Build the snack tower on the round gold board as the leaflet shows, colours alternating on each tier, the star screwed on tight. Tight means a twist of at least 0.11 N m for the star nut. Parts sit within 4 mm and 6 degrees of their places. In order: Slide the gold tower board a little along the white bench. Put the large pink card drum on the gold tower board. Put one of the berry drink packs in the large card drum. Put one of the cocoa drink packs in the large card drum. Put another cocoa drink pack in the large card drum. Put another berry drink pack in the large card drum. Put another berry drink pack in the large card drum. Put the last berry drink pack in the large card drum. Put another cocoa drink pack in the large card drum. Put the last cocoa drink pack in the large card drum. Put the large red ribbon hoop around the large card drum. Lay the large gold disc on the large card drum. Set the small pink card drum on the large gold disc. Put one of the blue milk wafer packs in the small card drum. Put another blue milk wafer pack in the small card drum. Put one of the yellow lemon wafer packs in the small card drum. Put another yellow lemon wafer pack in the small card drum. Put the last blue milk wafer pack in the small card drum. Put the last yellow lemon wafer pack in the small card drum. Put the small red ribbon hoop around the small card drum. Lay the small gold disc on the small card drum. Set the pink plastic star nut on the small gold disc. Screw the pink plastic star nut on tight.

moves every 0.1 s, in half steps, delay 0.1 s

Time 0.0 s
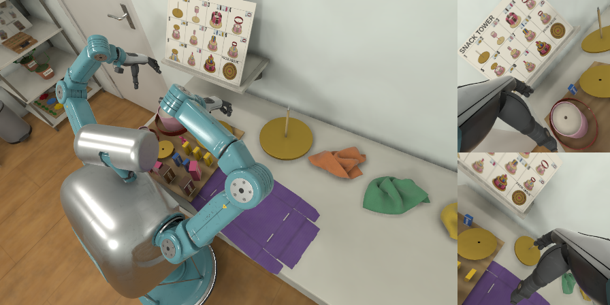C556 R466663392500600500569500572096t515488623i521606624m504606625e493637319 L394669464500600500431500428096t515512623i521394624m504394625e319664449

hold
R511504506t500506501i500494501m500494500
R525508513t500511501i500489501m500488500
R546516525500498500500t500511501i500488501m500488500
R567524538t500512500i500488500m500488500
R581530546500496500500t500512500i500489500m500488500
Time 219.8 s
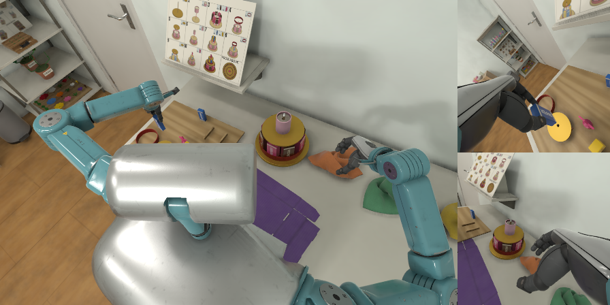C556 R561674353459591511526500596063t515508624i521585625m504586625e586668262 L403685427501600500575500434016t515476625i515434626m506455564e362630368

L494482513499474502500
L498488509502484501500e516506516
L497488510502486501500e510480513
L495486509502486501500e508470512
L495488509500484500500e508476509
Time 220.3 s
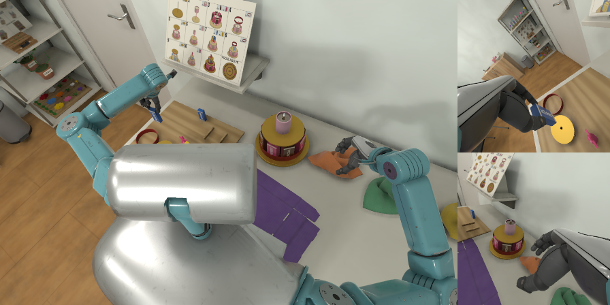C556 R561674353459591511526500596063t515508624i521585625m504586625e586669263 L401679431500600500590500457016t515476625i515434626m506455564e368639374

L495488509500484500500e510478510
L496488507500486500500e511478512
Re500500500 L495486509500484500500e510470510
Re502500501 L495486509500482500500e514464511
Re503500503 L495482512500480500500e515464513
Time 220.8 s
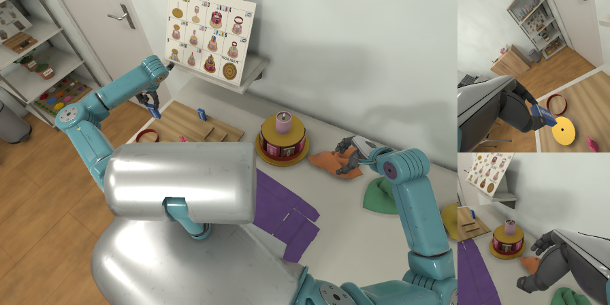C556 R561674353459591511526500597063t515508624i521585625m504586625e586668262 L400676433500600500595500470016t515476625i515434625m506455564e371632377

Re502502501 L494480513500480500500e517468511
L493482512500480500500e519472511
Re500498500 L494482511502480501500e519472511
L494480513500476500500t502489497m500500499e524466512
L494476516500470500500e530462514
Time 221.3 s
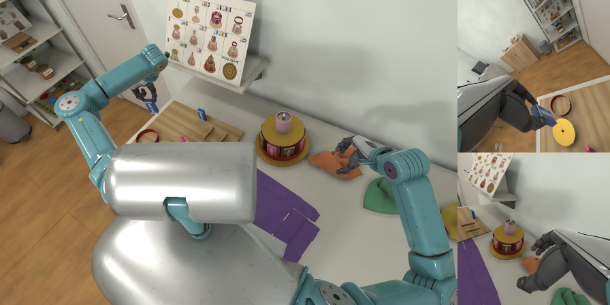C556 R561673353459591511526500597063t515508624i521585625m504586625e586668262 L399671436500600500599500488016t515476625i515434625m506455564e375624380

L494478513500476500500
L495486506499486502500
L497496503
L500500503502498501500
hold
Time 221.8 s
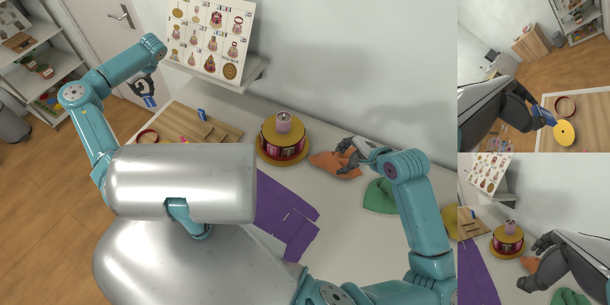C556 R561673353459591511526500596063t515508624i521585625m504586625e586668262 L397667439500600500600500506017t516476624i515434625m507455563e380618382

hold
hold
B500499495
B499496485
L501498498 B499492472
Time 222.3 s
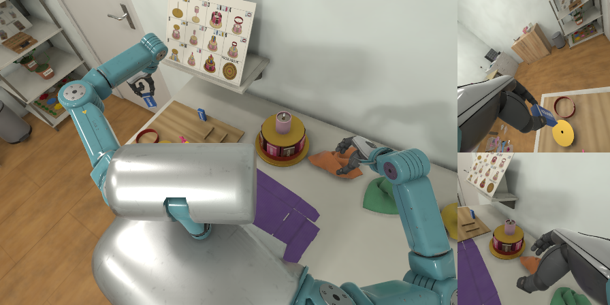C556 R561674352459591512527500596063t515508624i521585625m504586625e586668262 L398667440500600500600500505017t516476624i515434625m507455563e381618383

B498488460
B498485450
B497483442
B497481435
B496480429
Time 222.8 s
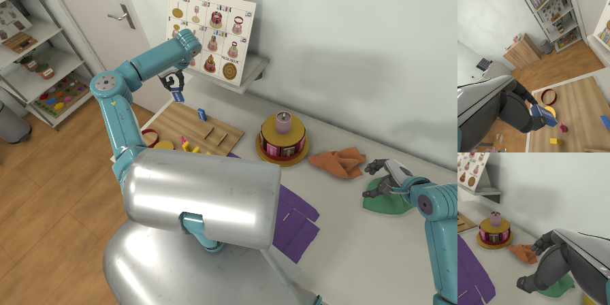C556 R578674330462591518542500591063t515508624i521585625m504586625e587668236 L431667443500600500599501489017t516476624i515434625m507455563e404618389

B496479426
B496479426
B496479428
B497480432
B497482438
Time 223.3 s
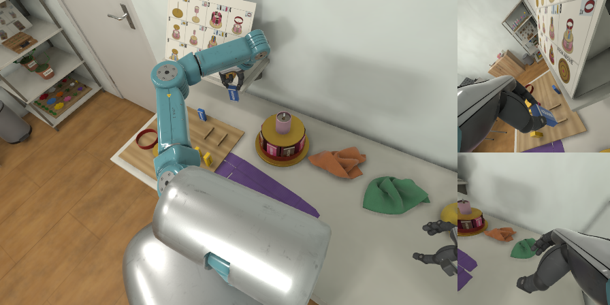C556 R597674286468590528566500575063t515508624i521585625m504586625e579668194 L488667436499600501592501461017t516476624i515434625m507455563e447618392

B497485446
L499500502498500499500 B498487455
B499490466
B499494478
L499502502 B500497490
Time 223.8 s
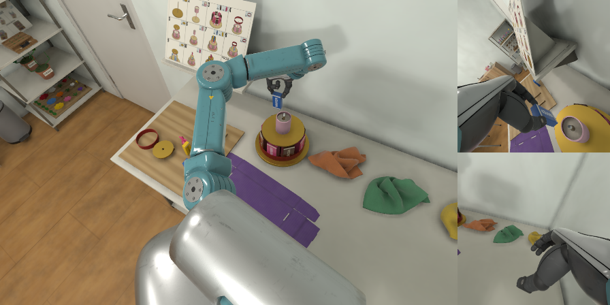C556 R602674254474590534579499561063t515508624i521585625m504586625e567668167 L524666422500600500583500444017t516476624i515434625m507455563e476618387

hold
hold
hold
hold
L513516516
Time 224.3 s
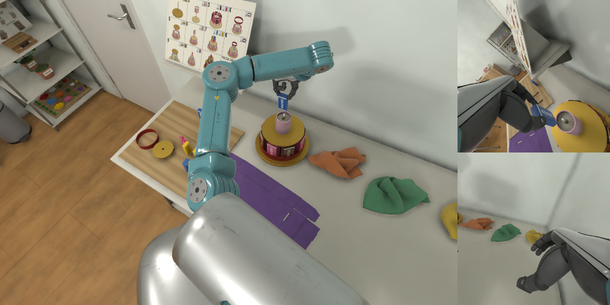C556 R602674251475591534580500559063t515508624i521585625m504586625e566668164 L527667420500600500582500443017t516476624i515434625m507455563e478618386

L526534534
L536548548
L539550550
L531540541
L520526527
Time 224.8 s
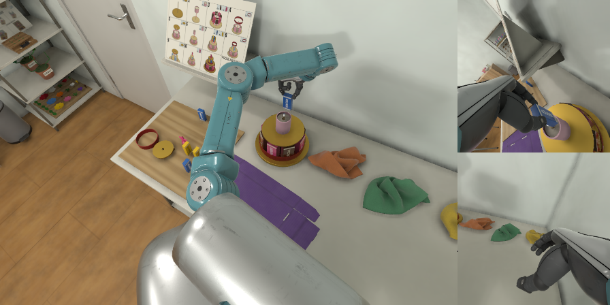C556 R602674251475591534580500559063t515508624i521585625m504586625e566668164 L534676429500600499582500443017t516476624i515434625m507455563e489620385

L510512513
hold
hold
L500500500
hold
hold
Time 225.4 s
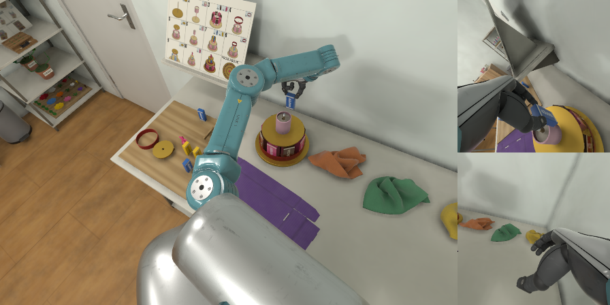C556 R602674251475591534580500559063t515508624i521585625m504586625e566668164 L537679433500600500582500443017t516476624i515434625m507455563e494621384

L500518500496502505500
L500540503494504511500t500489498
L502560501495504509500
L500570500
L498568499e513524497
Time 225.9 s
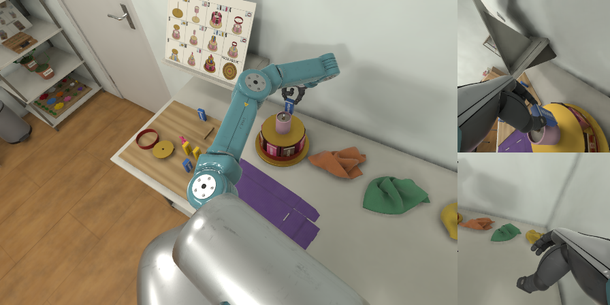C556 R602674251475591534580500559063t515508624i521585625m504586625e566668164 L537689433494600497581503441017t515476624i515434625m507455563e498625383

L498560499500500500500
L497542495
L495522491
L494508492501500498500
L495504496503500497500e484508507
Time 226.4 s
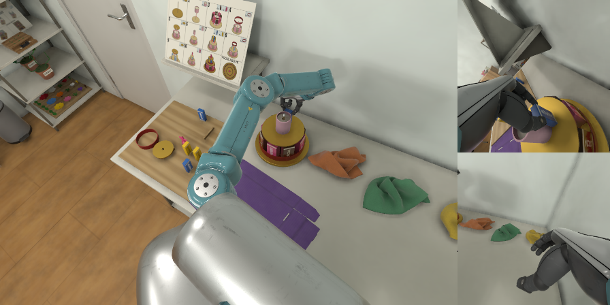C556 R602674251475591534580500559063t515508624i521585625m504586625e566668164 L536700431495600497581503441017t515476624i515434625m507455563e499630383

hold
L500502500
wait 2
Lt500494499i500505499
Lt500501500i500501500
Li500499500
Lt500502500i500498500
Lt500502500i500498500
Lt500503500i500497500
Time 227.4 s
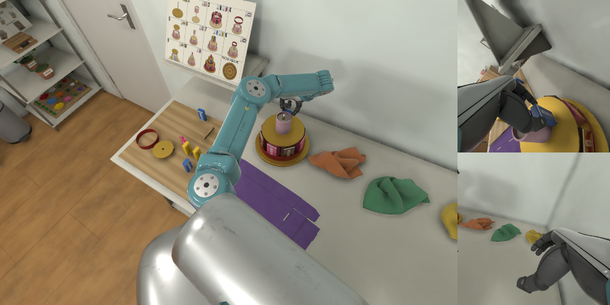C556 R602674251475591534580500559063t515508624i521585625m504586625e566668164 L536701431496600498581502441020t515478624i515432626m507455563e497631383

Li500497500m500500501
Lt500501500i500497500m500501505
Lt500499500i500498500m500500506
Lm500500506
L500494503m500500506
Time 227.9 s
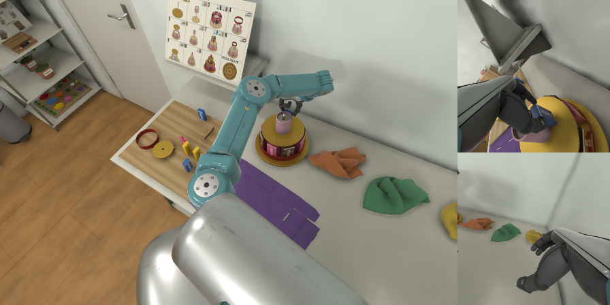C556 R602674251475591534580500559063t515508624i521585625m504586625e566668164 L536701431496600498581502441023t515480624i515428626m507456568e497631383

L505482507m500501505
L505464507501502498500m500500502
L503448503504504498500m500500502
L500450487507512495500
L501464462512524489500
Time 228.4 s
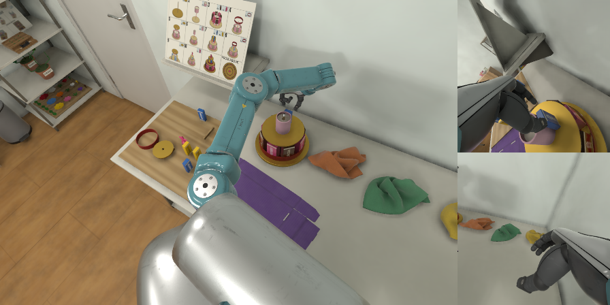C556 R602674251475591534580500559063t515508624i521585625m504586625e566668164 L537692432497600500579502439023t515479624i515428626m507456573e496628384

L500480438514532483500
L501496420516540477500
L502506410516544474500
L502508416515542473500
L502508429510538475500
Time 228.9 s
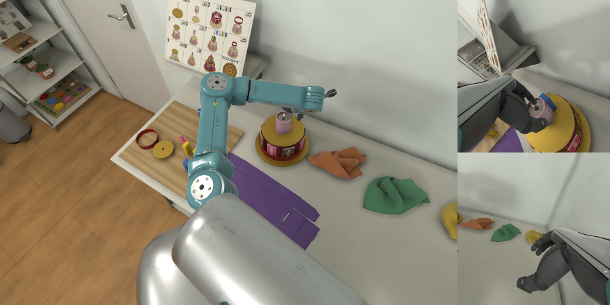C556 R602674251475590534580500559063t515508624i521585625m504586625e566668164 L538689414518598512554501416023t515479624i515428626m507456574e474628388

L501508449505528481500
L501506467503518490500
L500502484501508496500
hold
L500500500
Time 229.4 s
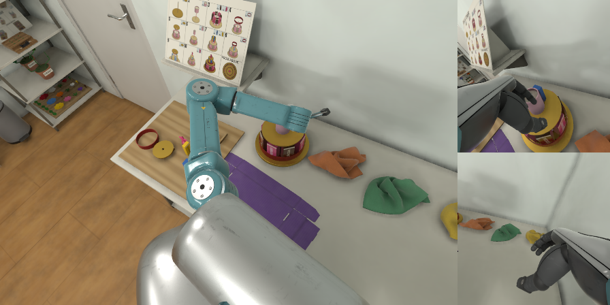C556 R602674251475591534580500559063t515508624i521585625m504586625e566668164 L538690404532594513538500408023t515479624i515428626m507456574e463632387

hold
B500500501
B501500507
B502501518
B504501530
B506501541
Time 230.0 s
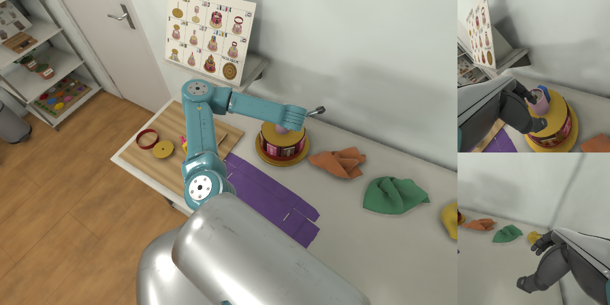C556 R603674256474590533578500562063t515508624i521585625m504586625e568668167 L533690406531594514542499409023t515479624i515428626m507456574e460632387

B507501552
B508502560
B509502566
B510502571
B510502574
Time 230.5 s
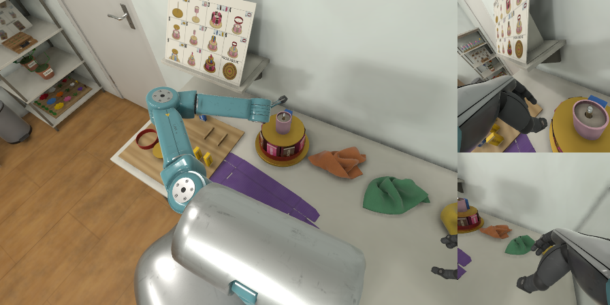C556 R602674287467591527562500578063t515508624i521585625m504586625e587668190 L501690418527594520561499421023t515479624i515428626m507456574e435632383

B509502574
B509502571
L500500500 B509502567
B508502561
B507501552
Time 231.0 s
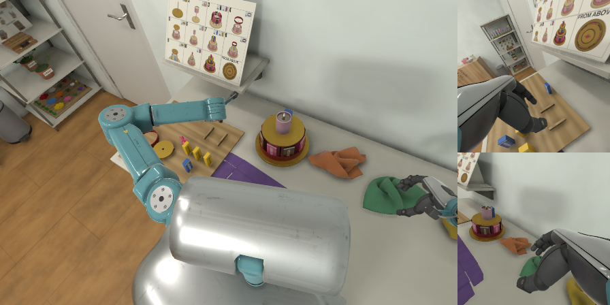C556 R593674319461591517541500591063t515508624i521585625m504586625e604668226 L462690421521594526579499438023t515479624i515428626m507456574e405632369

B506501542
B504501532
B503500520
B501500508
hold
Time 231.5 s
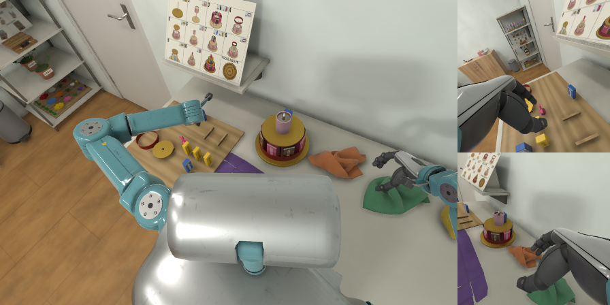C556 R584674338459591511526500597063t515508624i521585625m504586625e609668247 L439690419517594529587499451023t515479624i515428626m507456574e390632358

hold
hold
hold
L500514526t500502500i500498500
L498530553t500505500i500495500
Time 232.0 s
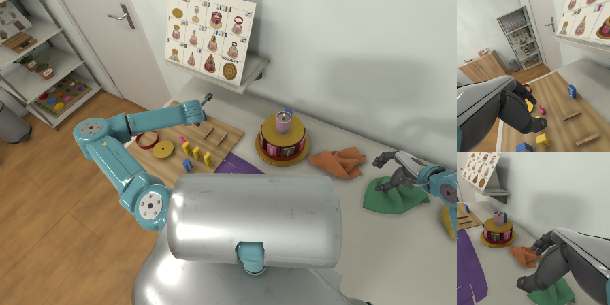C556 R584674338459591512526500596063t515508624i521585625m504586625e609668247 L439690419517594529587499451023t515479624i515428626m507456574e390632358

L497546576t500504500
L497554588
L495556594
L493556596
L495558597503502500500e572514544
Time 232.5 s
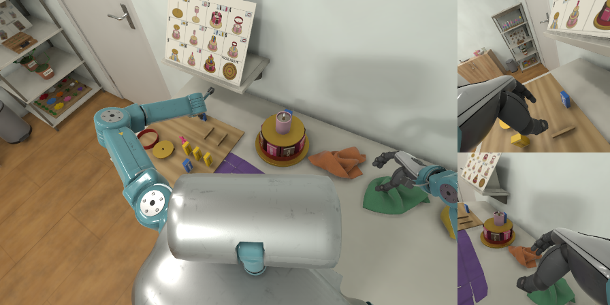C556 R584674338459591511526500596063t515508624i521585625m504586625e609668247 L438703441517594529587499451029t515483624i515423626m507456574e401631367

L495558597e581520541
L496550590
L496544577
L497532554
L499520533
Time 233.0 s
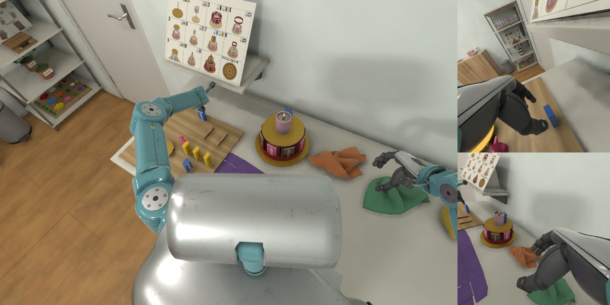C556 R584674338459591511526500596063t515508624i521585625m504586625e609668247 L437717464517594529587499450029t515483624i515423626m507456574e421638377

L499510514
hold
L500500503
hold
hold
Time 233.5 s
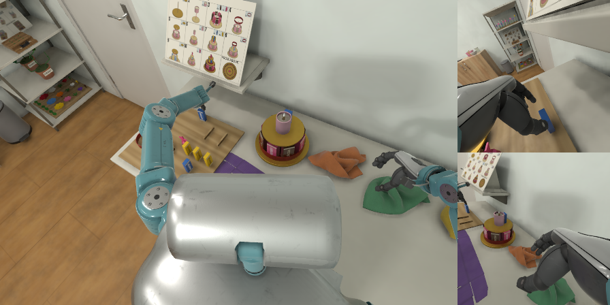C556 R584674338459591511526500596063t515508624i521585625m504586625e609668247 L436719467517594530587500450029t515483624i515423626m507456574e427642378

hold
L501512498
L501524498
L502528501
L500526500
L500522500
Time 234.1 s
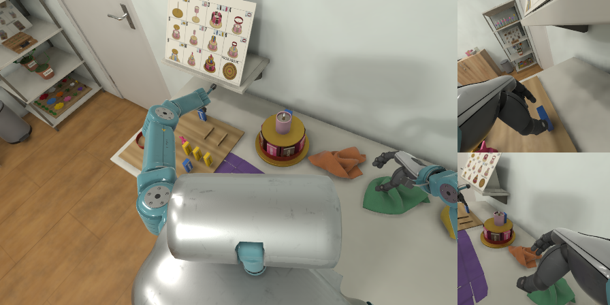C556 R584674338459591511526500596063t515508624i521585625m504586625e609668247 L437723467517594530587500450029t515483624i515423626m507456574e429645378

L500518500
L500512500
hold
hold
hold
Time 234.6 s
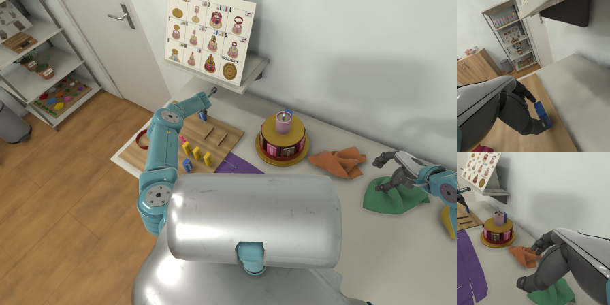C556 R584674338459591511526500596063t515508624i521585625m504586625e609668247 L437727467517594530587500450029t515483624i515423626m507456574e431648378

hold
Lt500496500i500503500
Lt500494500i500506500
Lt500494500i500506500
Lt500495500i500506500
Lt500496500i500506500
Lt500496500i500506500
Lt500500499i500502500
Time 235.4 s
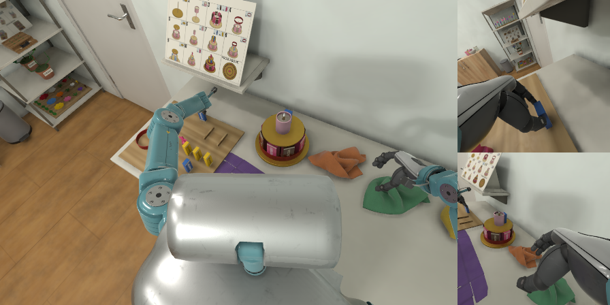C556 R584674338459591511526500596063t515508624i521585625m504586625e609668247 L437727467517594530587500450018t515476625i515431626m507456574e431648378

Lt500496499i500505499m500500499
Lt500492498i501509497m500500497
Lt501489498i502511497
L501496498t501489498m500500497
L504474495t501488498i501509498m500500497
